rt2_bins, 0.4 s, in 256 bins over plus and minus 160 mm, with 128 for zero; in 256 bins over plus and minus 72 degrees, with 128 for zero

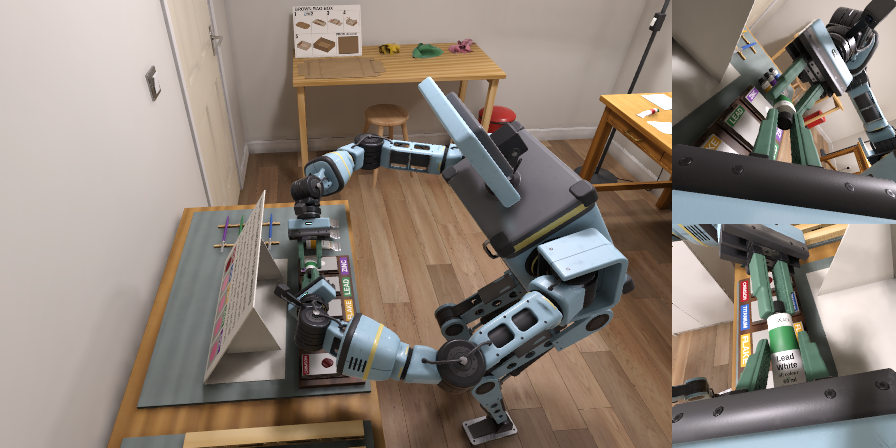R 642 -19 143, 10 78 -61, 99 -13 0, 33. L 648 31 150, -13 -97 -21, -79 -3 61, 16. Base. Camera 736 840 972, -15 -77 -63, -98 20 -1

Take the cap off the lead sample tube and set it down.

0 128 128 128 128 128 128 183 128 128 128 154 212 160 224 128 128 128
